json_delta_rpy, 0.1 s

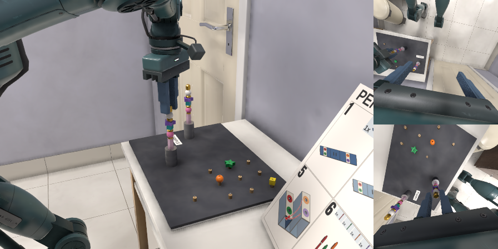R 439 -63 924, 0 -1 -100, -75 -66 1, 20. L 384 161 1130, 0 0 -100, 0 100 0, 110. Base. Camera 261 -740 1210, 28 86 -43, 95 -32 -3

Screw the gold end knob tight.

{"right": {"rotation": {"roll": 0.1, "pitch": 0.0, "yaw": 11.2}}}
